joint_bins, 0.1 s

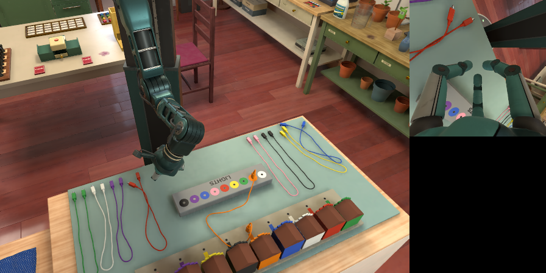R joints -29 20 84 -36 -109 -139, 388 104 951, -47 -24 -85, -78 57 26, 24, tips 0 -21 152, 17 10 152, -18 10 152. Torso joints 812. Base. Camera 1017 252 1708, -72 -1 -70, -2 100 0

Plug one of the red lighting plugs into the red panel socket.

137 134 107 126 135 123 41 128 128 128 128 128 128 128 128 128 128 128 128 128
